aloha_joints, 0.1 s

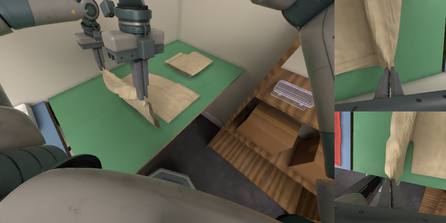R joints 113 -4 -81 101 -57 88 49, 348 158 258, -19 2 -98, 83 -52 -17, 4. L joints 119 60 -120 94 -84 95 -92, 580 508 147, -7 21 -98, -83 53 17, 5. Torso joints 586. Base. Head 14 54. Camera 125 21 520, 56 14 -82, 25 -97 0
[2.079, 1.042, -2.088, 1.649, -1.474, 1.651, -1.613, 0.04, 1.966, -0.064, -1.422, 1.764, -0.987, 1.532, 0.847, 0.03, 0.586, 0.000, 0.000, 0.000, 0.250, 0.951]

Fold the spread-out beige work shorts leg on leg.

[2.068, 1.021, -2.087, 1.630, -1.474, 1.649, -1.612, 0.02, 1.948, -0.042, -1.427, 1.761, -0.990, 1.538, 0.822, 0.00, 0.586, 0.000, 0.000, 0.000, 0.251, 0.951]
